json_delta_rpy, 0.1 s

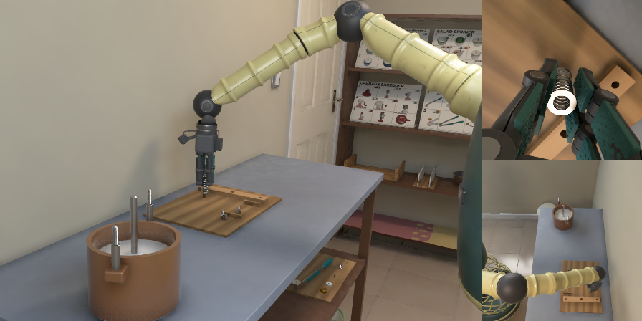R 883 -313 71, 1 0 -100, 24 -97 0, 20. Base. Camera 338 980 484, 31 -92 -24, -94 -33 4

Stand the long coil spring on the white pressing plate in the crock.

{"arm": {"position": {"x": 0.2, "y": 2.0, "z": 22.0}, "grip": 0.00}}
